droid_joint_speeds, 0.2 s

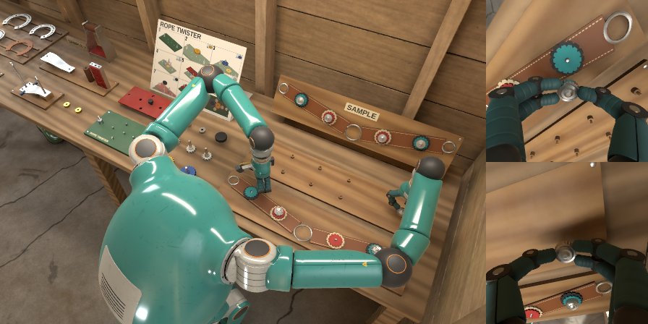R joints 96 73 -54 73 -92 100 -72, 597 -384 899, 0 0 -100, 7 -100 0, 21, tips 0 -23 129, 12 15 131, -12 17 131. L joints 125 45 -75 123 -76 86 167, 338 6 908, -2 0 -100, 49 87 -1, 21, tips 0 22 130, 12 -15 131, -12 -17 131. Torso joints 378. Base. Camera -152 -488 1949, 39 46 -80, 73 -68 -3

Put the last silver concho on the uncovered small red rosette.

[-0.25, 0.43, 0.15, 0.96, 0.23, -0.04, -1.40, 0.95, 0.000, 0.014, -0.007, 0.000, -0.018, -0.010, 0.000, -0.013, -0.005, 0.00, 0.00, 0.00, 0.00, 0.00, 0.00, 0.00, 0.95, 0.000, 0.000, 0.000, 0.000, 0.000, 0.000, 0.000, 0.000, 0.000, 0.000, 0.000, 0.000, 0.00]
